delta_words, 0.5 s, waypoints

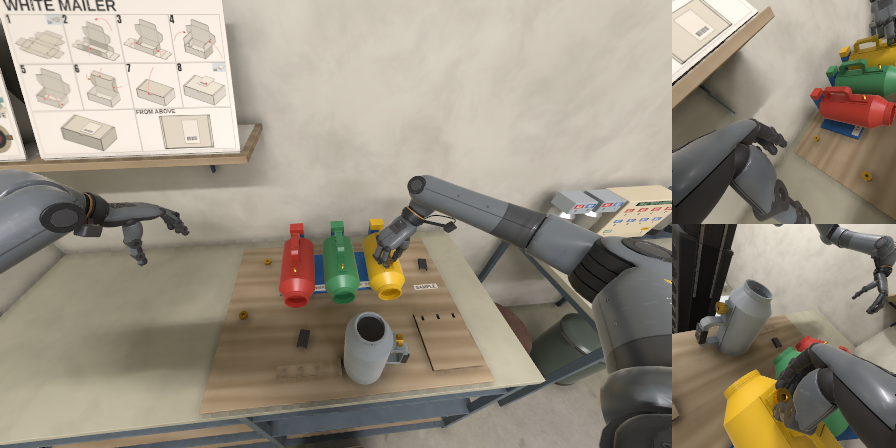R 161 530 439, 1 100 -1, -91 0 -42, 16, tips 13 30 123, 25 62 124, 6 64 124, -14 43 56. L -405 386 371, -1 100 0, -35 0 -94, 87, tips 17 5 123, 28 -98 125, 6 -99 125, -17 -99 121. Base. Head -5 41. Camera 724, 0 66 75, 100 0 0

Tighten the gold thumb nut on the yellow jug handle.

R up 1 cw 23 close 16t509531487i499487496m500482492r500499501 L away 1 open 1t500501501i500500500m500500500r500500500 B500500500 E500500
